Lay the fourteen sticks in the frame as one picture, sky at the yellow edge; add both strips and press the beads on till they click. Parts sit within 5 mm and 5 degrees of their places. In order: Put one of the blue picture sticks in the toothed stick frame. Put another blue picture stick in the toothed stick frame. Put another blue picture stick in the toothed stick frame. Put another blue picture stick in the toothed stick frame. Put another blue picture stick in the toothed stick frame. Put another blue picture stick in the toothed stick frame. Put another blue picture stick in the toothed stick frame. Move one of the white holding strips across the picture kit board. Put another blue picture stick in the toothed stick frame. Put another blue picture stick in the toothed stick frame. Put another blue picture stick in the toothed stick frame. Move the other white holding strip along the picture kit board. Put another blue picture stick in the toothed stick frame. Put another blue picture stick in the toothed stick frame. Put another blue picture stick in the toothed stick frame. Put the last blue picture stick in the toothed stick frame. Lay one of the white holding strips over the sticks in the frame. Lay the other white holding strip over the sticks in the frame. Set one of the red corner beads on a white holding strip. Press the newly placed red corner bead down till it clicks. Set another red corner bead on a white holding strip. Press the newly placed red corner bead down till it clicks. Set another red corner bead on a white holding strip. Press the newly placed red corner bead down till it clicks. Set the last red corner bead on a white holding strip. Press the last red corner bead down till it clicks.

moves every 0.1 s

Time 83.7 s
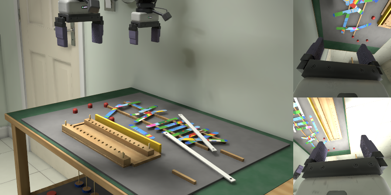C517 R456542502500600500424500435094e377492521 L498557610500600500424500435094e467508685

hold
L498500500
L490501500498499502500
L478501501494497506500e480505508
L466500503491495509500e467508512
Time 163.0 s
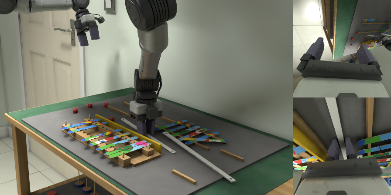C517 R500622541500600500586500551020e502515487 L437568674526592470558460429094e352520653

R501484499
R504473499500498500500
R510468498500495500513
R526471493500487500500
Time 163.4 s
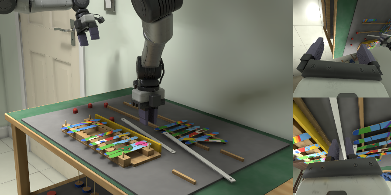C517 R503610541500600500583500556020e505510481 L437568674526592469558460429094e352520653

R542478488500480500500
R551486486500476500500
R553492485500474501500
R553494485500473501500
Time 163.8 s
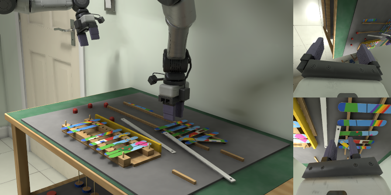C517 R525605534500600500557500582033e515499480 L437568674526592470558460429094e352520653

R553494485500473500500
R553495485500474500500
R552496485500474500500
R547499487500476499500e515491513
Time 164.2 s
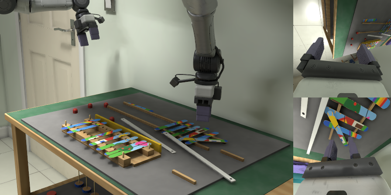C517 R547603528500600500522500598033e522493483 L437568674526592470558460429094e352520653

R539502490500480499500
R525508494500487500500
R511512496500494500500
R502512499500497500500
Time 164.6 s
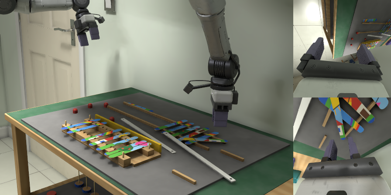C517 R556606525500600500506500600033e525493489 L437568674526592470558460429094e352521653

R500508500
R501504501
hold
hold
hold
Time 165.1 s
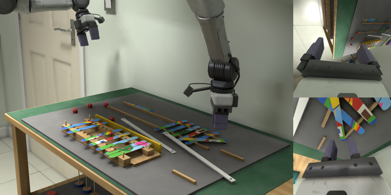C517 R557608525500600500505500600033e525495490 L437568674526592470558460429094e352521653

R495506500501500504491
R490513500501500508500
R486519500502501510500
R487521501502501510500
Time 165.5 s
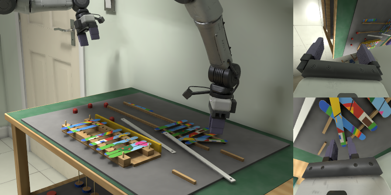C517 R553613525490600502506499600025e523499493 L437568674526592470558460429094e352521653

R491518500501500507500
R495513501
R498508500
R499506500
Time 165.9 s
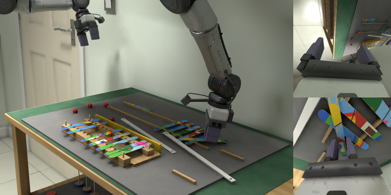C517 R550619525484599503506498600024e521505498 L437568674526592470558460429094e352521653

hold
R500501500
hold
R500500500500500500490
hold
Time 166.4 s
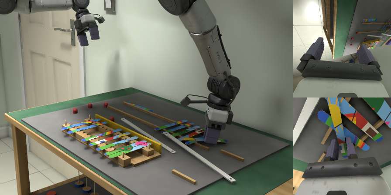C517 R550620525484599503506498600024e520506499 L437568674526592470558460429094e352521653

hold
hold
hold
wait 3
R501493500500500499500
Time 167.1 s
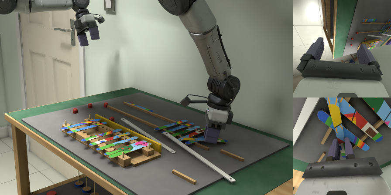C517 R550620526484599503506498600017e520506499 L437568674526592470558460429094e352521653

R502485499500500498500
R502474498499501494500
R497468498498504490500e511467472
R484472496497514491500e504471470
